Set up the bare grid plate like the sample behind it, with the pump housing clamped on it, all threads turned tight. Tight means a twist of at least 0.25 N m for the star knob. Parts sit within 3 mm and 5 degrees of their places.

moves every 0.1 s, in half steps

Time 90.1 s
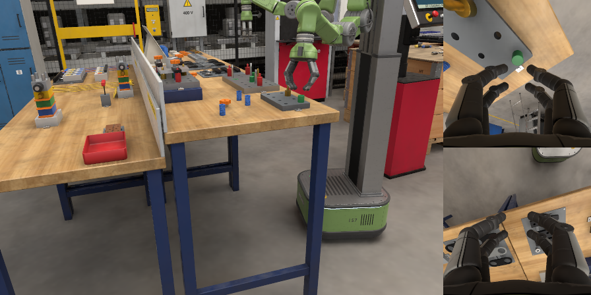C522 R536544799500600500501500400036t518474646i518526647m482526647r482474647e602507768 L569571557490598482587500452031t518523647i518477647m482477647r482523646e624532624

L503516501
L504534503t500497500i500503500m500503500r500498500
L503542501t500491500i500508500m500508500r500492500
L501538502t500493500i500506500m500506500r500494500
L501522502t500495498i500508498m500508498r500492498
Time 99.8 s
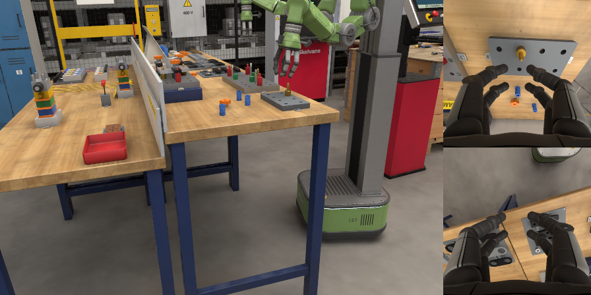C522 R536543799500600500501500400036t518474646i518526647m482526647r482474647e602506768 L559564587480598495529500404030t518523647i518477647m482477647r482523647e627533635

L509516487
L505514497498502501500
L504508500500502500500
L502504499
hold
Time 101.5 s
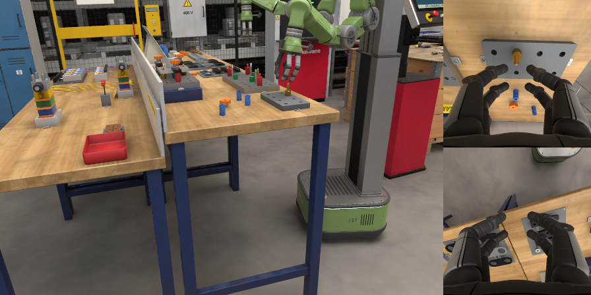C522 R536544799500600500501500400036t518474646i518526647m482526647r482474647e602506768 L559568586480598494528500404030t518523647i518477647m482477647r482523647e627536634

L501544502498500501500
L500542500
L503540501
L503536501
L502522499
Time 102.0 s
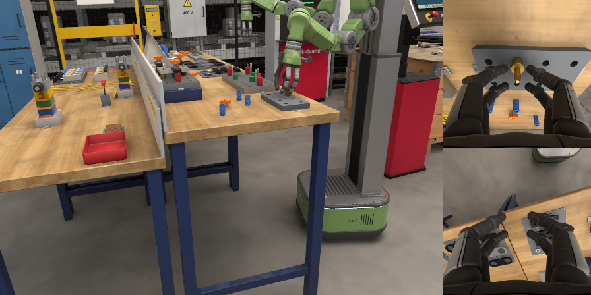C522 R536544799500600500501500400036t518474646i518526647m482526647r482474647e602506768 L559579586480598494528500404030t518523647i518477647m482477647r482523647e629542636

L502506499
hold
Lt500497500i500503500m500503500r500497500
Lt500491500i500509500m500509500r500492500
L503500501t500498499i500503499m500503499r500498499
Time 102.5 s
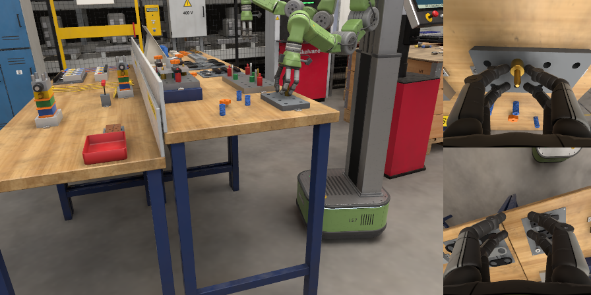C522 R536544799500600500501500400036t518474646i518526647m482526647r482474647e602506768 L559580586480598494528500404022t518518647i518481647m482482647r482518647e629542636

Lt500493498i500510497m500509497r500491497
Lt500488495i500517493m500515494r500484494
Lt500484493i500522490m500520491r500479491
Lr500485493
Lt500484493i500523490m500511495r500489495
Lt500484494r500490496
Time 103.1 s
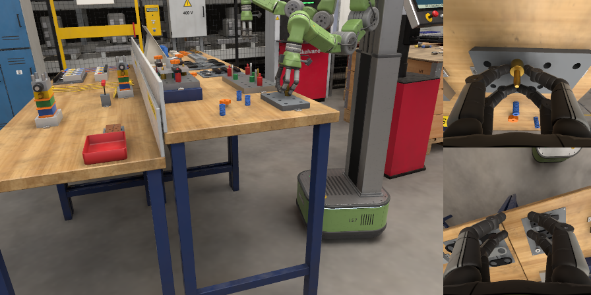C522 R536544799500600500501500400036t518474646i518526647m482526647r482474647e602506768 L559580586480598494528500404018t518517646i518482646m482494642r482506642e630542636

hold
hold
hold
L502478499
L499456503
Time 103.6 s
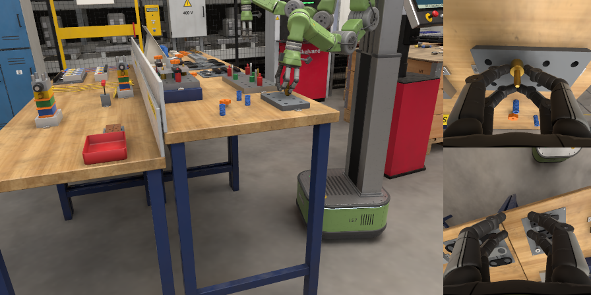C522 R536544799500600500501500400036t518474646i518526647m482526647r482474647e602506768 L559577586480598494528499404018t518517646i518482646m482494642r482506642e629542636

L490442516
L481440537
L463454564
L448474587
L443484599502500499500
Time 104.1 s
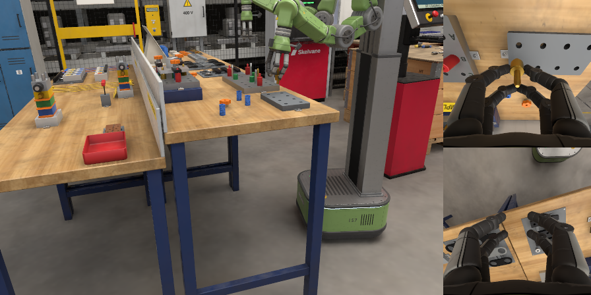C522 R536544799500600500501500400036t518474646i518526647m482526647r482474647e602506768 L550566602480598493528499404018t518517646i518482646m482494642r482506642e626535638

L442484602
L442484602
L442484602
L442484602
L441484600
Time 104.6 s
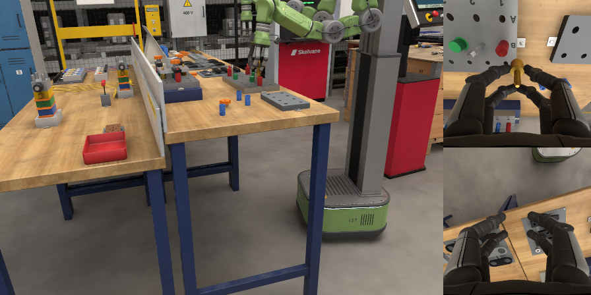C522 R536544799500600500501500400036t518474646i518526647m482526647r482474647e602506768 L533563629481598494528499404018t518517646i518482646m482494642r482506642e618531644

L439484601
L443486599
L449498589
L458516576
L470538551
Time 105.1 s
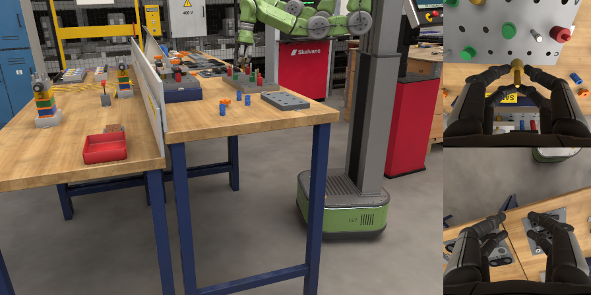C522 R536544799500600500501500400036t518474646i518526647m482526647r482474647e602506768 L519564653481598494528499404018t518517646i518482646m482494642r482506642e605526651

L483552529
L494544510
L503530501
L504518498
L503512496
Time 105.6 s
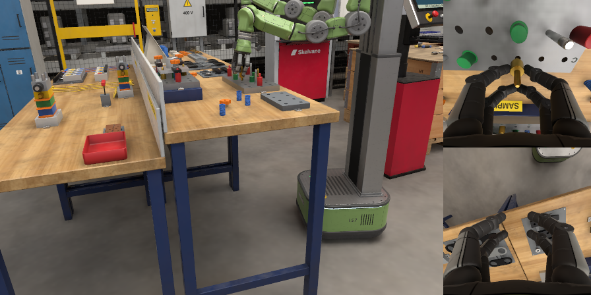C522 R536544799500600500501500400036t518474646i518526647m482526647r482474647e602506768 L517573656480598494528500404018t518517646i518482646m482494642r482506642e605530653

L501504497
L502502499
hold
L504500498
hold
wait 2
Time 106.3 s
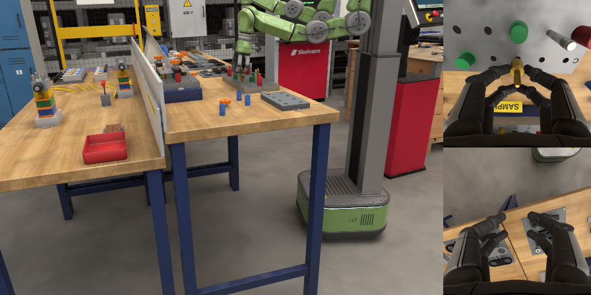C522 R536544799500600500501500400036t518474646i518526647m482526647r482474647e602506768 L517574656480598494528500404018t518517646i518482646m482494642r482506642e605531653

L503500496
L503504496
L503508496
L501508497
L502508499
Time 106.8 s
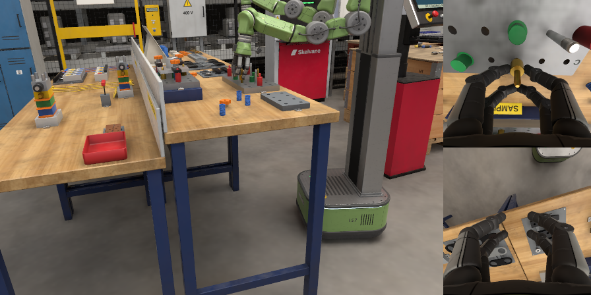C522 R536544799500600500501500400036t518474646i518526647m482526647r482474647e602506768 L517576655480598494528500404018t518517646i518482646m482494642r482506642e605531652

L502508499
L502508499
L502508499
L504510498t500492497i500512496m500505498r500495498
L504510498t499500500i500501500m500501500r500499500
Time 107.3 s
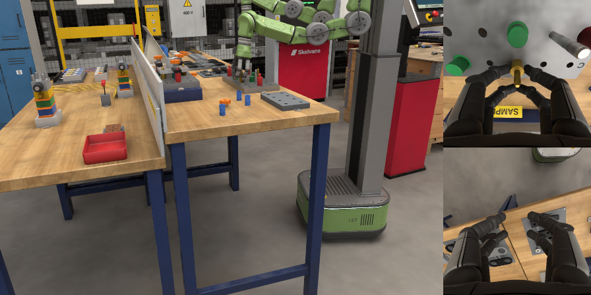C522 R536544799500600500501500400036t518474646i518526647m482526647r482474647e602506768 L517579655480598494528500404019t518517646i518482646m482494642r482506642e605532652

L502506499t500501500i500499500m500499500r500501500
L502502499t500501500i500499500m500499500r500502500
Lt500502500i500498500m500498500r500502500
Lt500502500i500498500m500497500r500502500
Lt500505500i500495500m500490502r500510502
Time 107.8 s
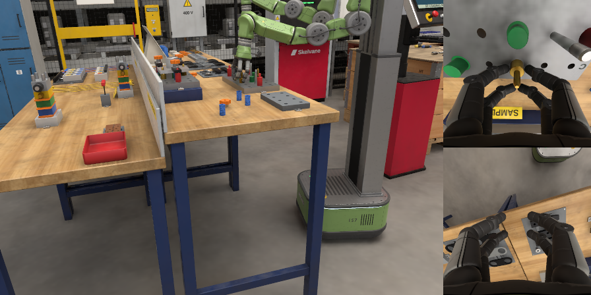C522 R536544799500600500501500400036t518474646i518526647m482526647r482474647e602506768 L517579655480598494528500404026t518520647i518479646m482491643r482509643e605533652

Lt500503500i500496500m500488503r500512503
Lt500502500i500499500m500489503r500511503
Lm500493502r500507502
Lm500496501r500504501
L502484499
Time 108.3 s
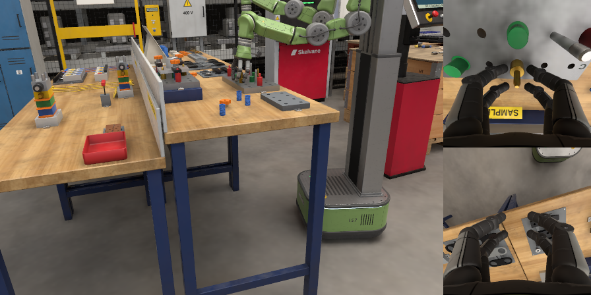C522 R536544799500600500501500400036t518474646i518526647m482526647r482474647e602506768 L517579655480598494528500404030t518523647i518477646m482478646r482522646e605533652

L502460499m500498500
L501440493t500499500m500500501
L503430483
L500444455500500504500m500501500
L494478413498500510500
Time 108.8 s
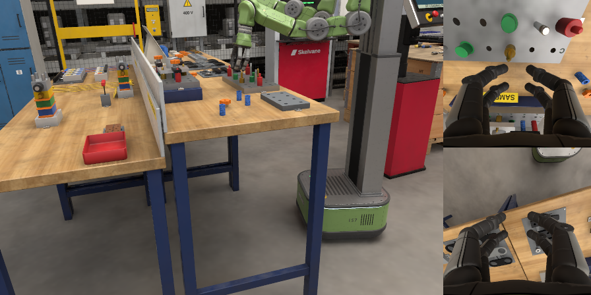C522 R536544799500600500501500400036t518474646i518526647m482526647r482474647e602506768 L517565649478597494528500404029t518522647i518477646m482478647r482523646e604527651

L491506381497500511500
L492514369497500511500
L493514371496500513500
L492514374496500513500
L493512376496500513500
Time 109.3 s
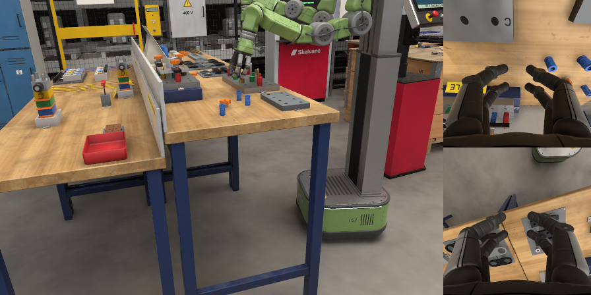C522 R536544799500600500501500400036t518474646i518526647m482526647r482474647e602506768 L513569615467594492527501404029t518522647i518477646m482478647r482523646e606532640

L492512378496500513500
L494512400497500511500
L498512438496500506500
L499510471497500504500
L500508487
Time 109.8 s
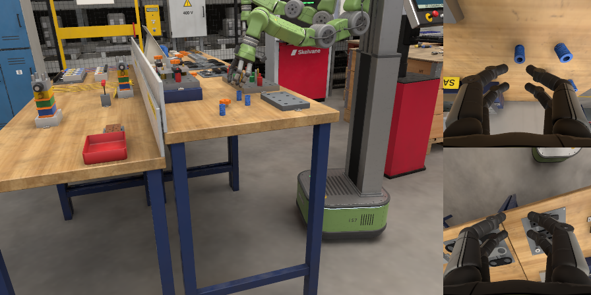C522 R536543799500600500501500400036t518474646i518526647m482526647r482474647e602506768 L512572596462592490527501404029t518522647i518477646m482478647r482523646e605534632

L501504493
L502500495499500503500
L503500496
hold
hold
hold
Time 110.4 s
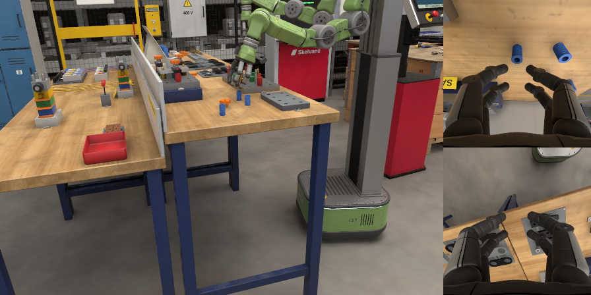C522 R536544799500600500501500400036t518474646i518526647m482526647r482474647e602506768 L512573595461591490527501404029t518522647i518477646m482478647r482523646e605534632

L503514501497498499500
L503532501t500497500i500502500m500503500r500498500
L503540501t500491500i500508500m500508500r500492500
L503534501t500494500i500506500m500505500r500494500
L503520501t500495498i500507498m500507498r500493498
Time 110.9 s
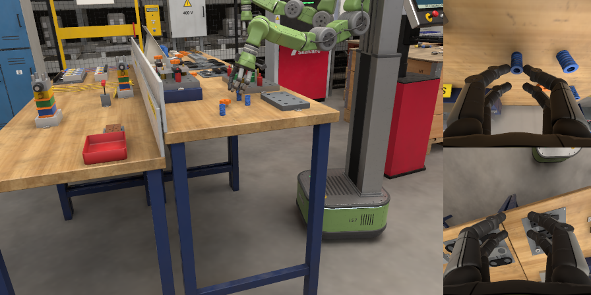C522 R536544799500600500501500400036t518474646i518526647m482526647r482474647e602506768 L512580595461591488528499404019t518516647i518481647m482483647r482517646e606537632

Lt500492496i500513495m500513495r500488495
Lt500487494i500520492m500518492r500482492
L502500499
Lt500486495r500491497
Lm500508497
hold
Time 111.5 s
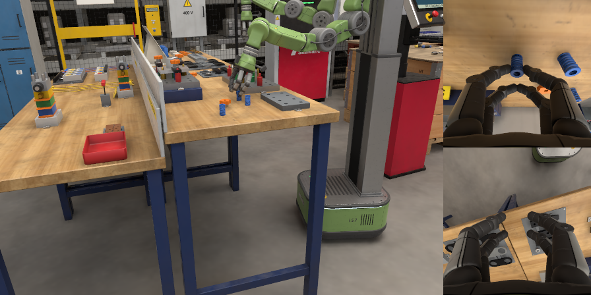C522 R536544799500600500501500400036t518474646i518526647m482526647r482474647e602506768 L512581595461591488528499404016t518515646i518483646m482494642r482506642e606537632

hold
L504478503
L504454507500498500500
L506436524500494500500
L510432546502490499500
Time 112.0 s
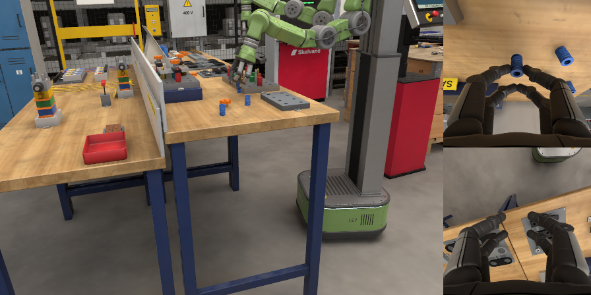C522 R536544799500600500501500400036t518474646i518526647m482526647r482474647e602506768 L513571599462591487531499405016t518515646i518483646m482494643r482506643e606535633

L516444575502484499500
L521464597503478496500
L523476612503476496500e515498546
L523480616501474497500e513500547
L526482617501474497500
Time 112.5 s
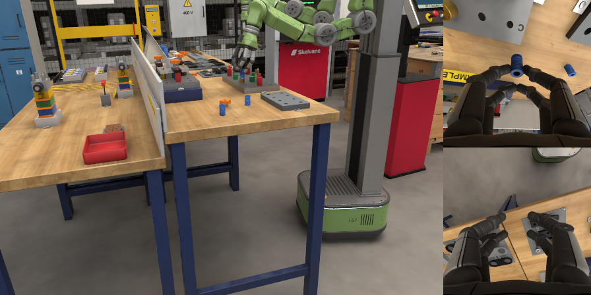C522 R536544799500600500501500400036t518474646i518526647m482526647r482474647e602506768 L518563626466592480550500413016t518515646i518483646m482494643r482506643e610533644

L526482617502474499500
L526482617502474499500
L524482618502474499500
L526482617502474499500
L526482617502474499500
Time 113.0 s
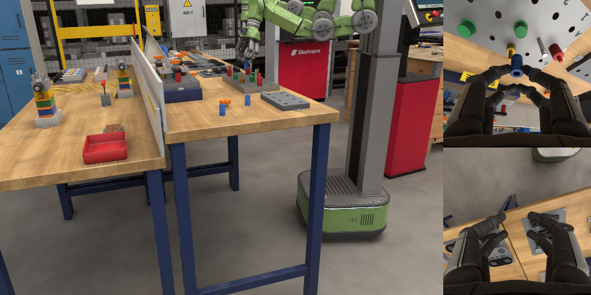C522 R536544799500600500501500400036t518474646i518526647m482526647r482474647e602506768 L524558657472592473569500428016t518515646i518483646m482494643r482506643e612529656

L526482617500474500500
L526480617500474500500
L528480616500474500500
L527482614500474500500
L522488601499478503500
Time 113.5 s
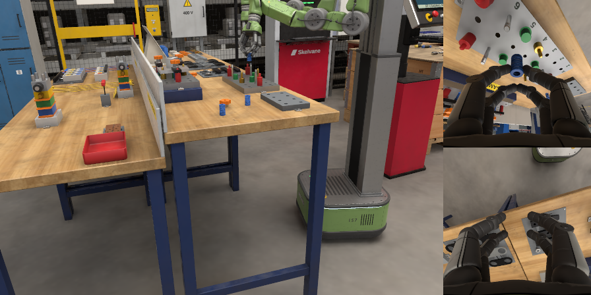C522 R536544799500600500501500400036t518474646i518526647m482526647r482474647e602506768 L531553688479592466584499446016t518515646i518483646m482494643r482506643e609518669

L520496582499482503500
L513508547501488502500
L507516514
L504516498
L503510496
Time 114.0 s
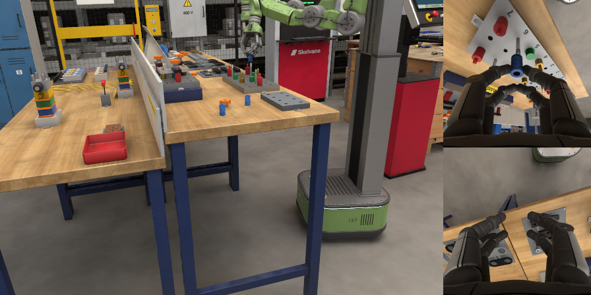C522 R536544799500600500501500400036t518474646i518526647m482526647r482474647e602506768 L533556697480591464588500452016t518515646i518483646m482494643r482506643e607515676

hold
L502502499
hold
L502500499
hold
hold
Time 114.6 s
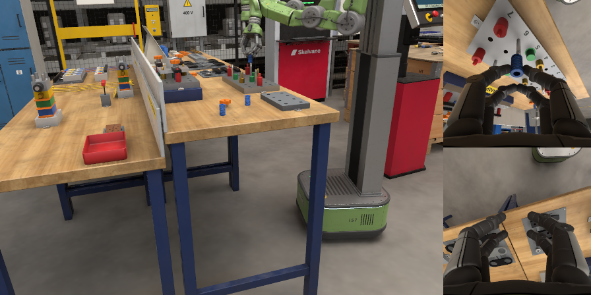C522 R536544799500600500501500400036t518474646i518526647m482526647r482474647e602506768 L533557697480591464588500452016t518515646i518483646m482494643r482506643e607515676

hold
hold
hold
L503498496
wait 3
L505500497
L508504498e502508499
L506506499e502510499
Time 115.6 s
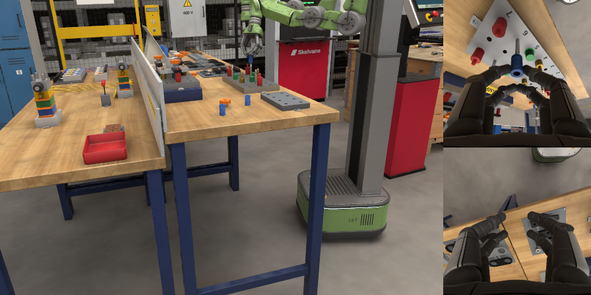C522 R536544799500600500501500400036t518474646i518526647m482526647r482474647e602506768 L533558696480591464588500452016t518515646i518483646m482494643r482506643e608516675

L504506498e500508500
L504506498e498504501
Re498498501 L504510498e498508501
L504508498
hold
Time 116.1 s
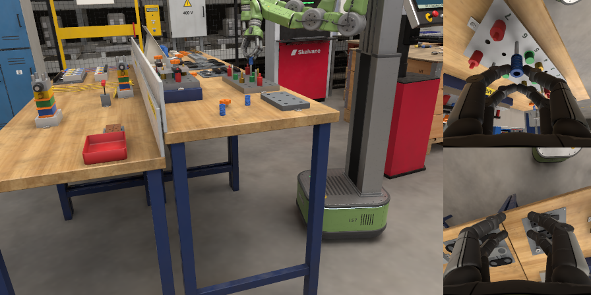C522 R536544799500600500501500400036t518474646i518526647m482526647r482474647e602506768 L534560697480591464588500452016t518515646i518483646m482494643r482506643e608518675

hold
L501514497
L501530497
L501538497
L501538497
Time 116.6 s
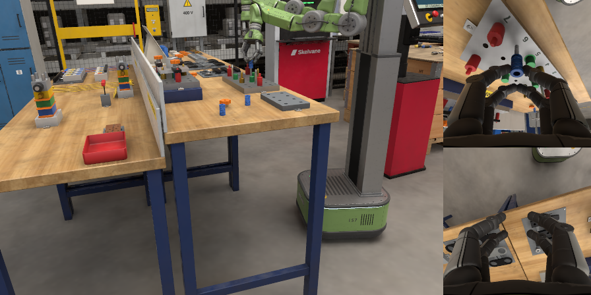C522 R536544799500600500501500400036t518474646i518526647m482526647r482474647e602506768 L533565697480591464588500452016t518515646i518483646m482494643r482506643e608521675

L502540499
L502538499t500490496i500515495m500506497r500494497
L504530498t500497499i500505499m500502499r500498499
L503518496t500501500i500499500m500499500r500501500
L503508496t500501500m500499500r500501500
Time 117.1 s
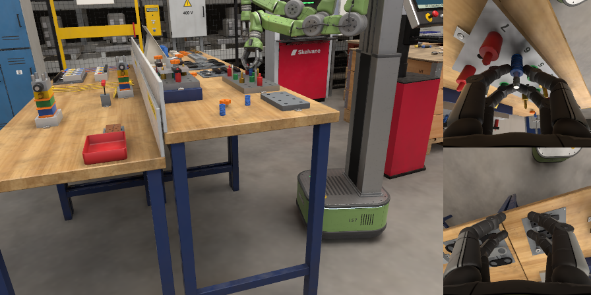C522 R536544799500600500501500400036t518474646i518526647m482526647r482474647e602506768 L533574696480591464588500452018t518516647i518482647m482493643r482507643e609525675

L502502499t500502500i500499500m500498500r500502500
Lt500502500i500498500m500498500r500502500
Lt500506500i500494500m500492501r500508501
Lt500506500i500493500m500487503r500512503
Li500496500m500487503r500512503
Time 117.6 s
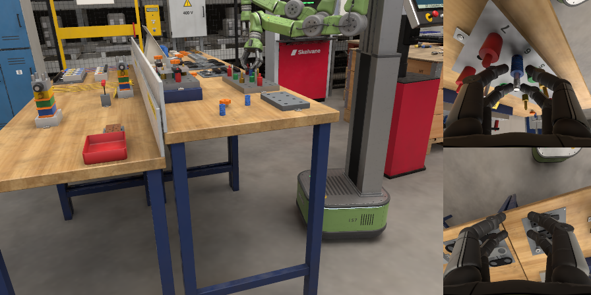C522 R536544799500600500501500400036t518474646i518526647m482526647r482474647e602506768 L533575697480591464588500452030t518522647i518477647m482486644r482514644e609525675

Li500499500m500491502r500509502
Lm500495501
L503494496r500503501
L503472496
L503448496t500499500i500502500m500501500r500499500
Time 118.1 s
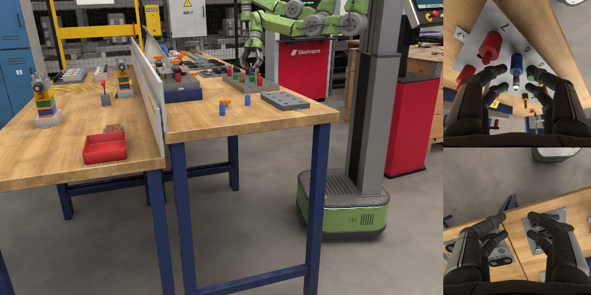C522 R536544799500600500501500400036t518474646i518526647m482526647r482474647e602506768 L533573696480591464588500452033t518524647i518475647m482477646r482524647e609524675

L501432488502504499500t500496499i500505499m500505499r500495499
L498430470501508497500t500499500i500502500m500501500r500499500
L492456428501516497500
L487486387503524496500
L486502368503530496500
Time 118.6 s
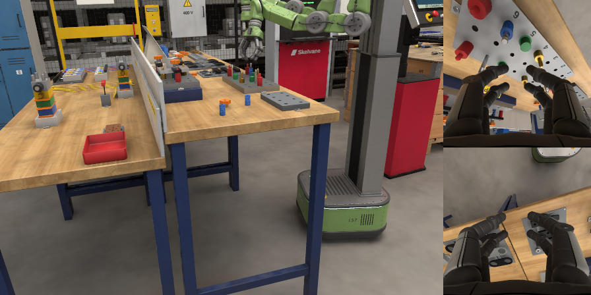C522 R536544799500600500501500400036t518474646i518526647m482526647r482474647e602506768 L531560683478592468581500442029t518522647i518478646m482478646r482522647e611522667

L485502366503532496500
L487502370502532499500
L487504374502532499500
L486504372502532499500
L486502372500532500500
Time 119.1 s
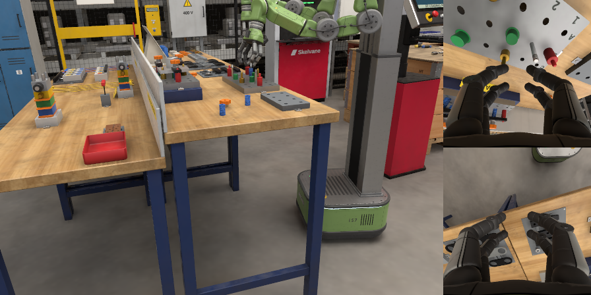C522 R536544799500600500501500400036t518474646i518526647m482526647r482474647e602506768 L527561648472594479561501421029t518523647i518478646m482478646r482522647e617529652

L488502371498532501500
L488502371498532501500
L487502374499530503500
L489502373499532503500
L489502373497532504500
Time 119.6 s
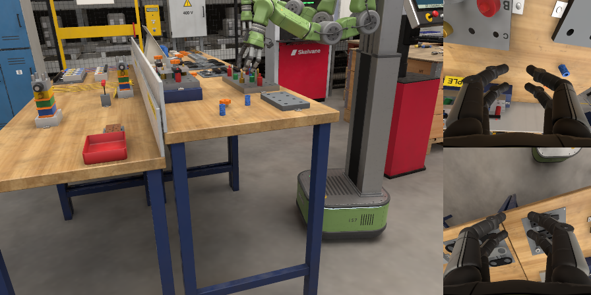C522 R536544799500600500501500400036t518474646i518526647m482526647r482474647e602506768 L523562614466593489535501406029t518523647i518478646m482478646r482522647e614531640

L487500374497532504500
L489502373497532504500
L488504376498530505500
L490518393498526505500
L494532418498520505500
